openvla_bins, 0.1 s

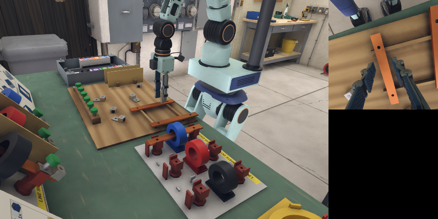R -16 -62 984, -5 87 49, 51 44 -74, 42. Base. Camera 491, 5 -87 -48

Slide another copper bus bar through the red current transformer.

128 132 130 128 128 128 77 128 128 128
